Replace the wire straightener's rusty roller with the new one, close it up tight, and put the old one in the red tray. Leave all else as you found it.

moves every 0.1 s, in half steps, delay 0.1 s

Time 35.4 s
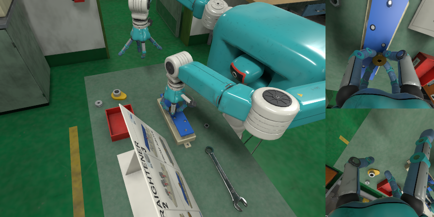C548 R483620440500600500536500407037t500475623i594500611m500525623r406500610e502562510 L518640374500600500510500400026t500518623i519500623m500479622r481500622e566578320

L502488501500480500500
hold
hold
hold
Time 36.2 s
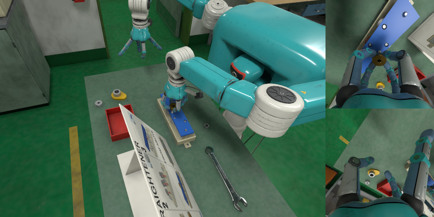C548 R483620440500600500536500407037t500475623i594500611m500525623r406500610e502562510 L519634372500600500526500403026t500518623i519500623m500479622r481500622e568574317

L544496408
L544498403
L546498404
L546498404
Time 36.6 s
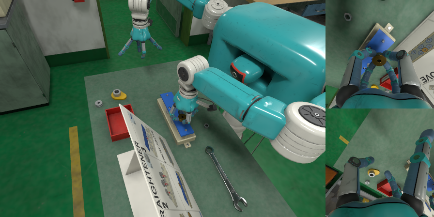C548 R483620440500600500536500407037t500475623i594500611m500525623r406500610e502562510 L528633352500600500526500403026t500518623i519500623m500479622r481500622e580573298

L544502408
L541510413499500497500
L532532433
L520554456
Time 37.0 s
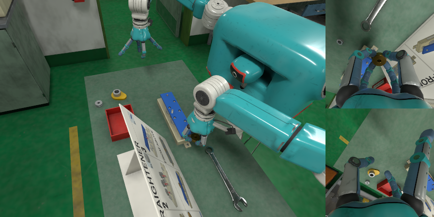C548 R483620440500600500536500407037t500475623i594500611m500525623r406500610e502562510 L538636333500600500526500403026t500518623i519500623m500479622r481500622e593575285

L511566481
L505568496
L502554501
L499534502
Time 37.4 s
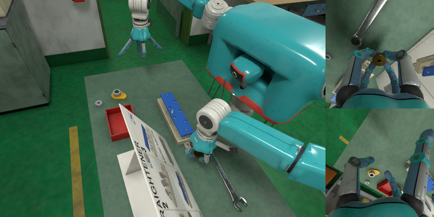C548 R483620440500600500536500407037t500475623i594500611m500525623r406500610e502562510 L540651329501600500526500403026t500518623i519500623m500479622r481500622e594583284

L500524500
L502520501t500491496i486500494m500514494r513500494
Lt500497499i495500498m500505498r505500498
L502500501t500501500i501500500m500499500r499500500
